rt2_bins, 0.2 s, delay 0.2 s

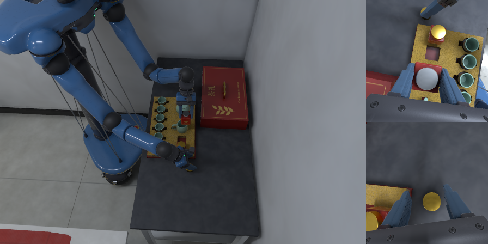R 747 -177 67, 43 39 -82, 67 -75 0, 62. L 623 -4 178, 19 -38 -91, -89 -45 0, 47. Base. Camera 1003 -731 1313, -27 50 -82, 88 47 -1

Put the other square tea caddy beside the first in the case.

0 128 128 128 128 128 128 88 130 111 103 128 128 128 153 128 128 128
